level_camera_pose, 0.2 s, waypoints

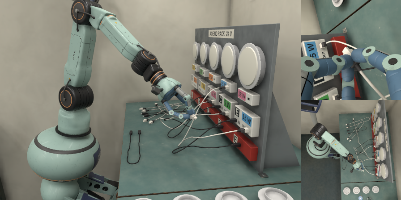R 122 271 731, 60 64 -48, -30 73 61, 4, tips 0 -5 141, 12 2 144, -12 2 145. Base. Camera 1252, -1 29 96, 100 4 0
R530568433560564452470573561004t500500500i500500500m500500500 B500500500

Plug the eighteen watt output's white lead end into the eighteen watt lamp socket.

R535563430569561462460577550000t500503498i481494489m520495489
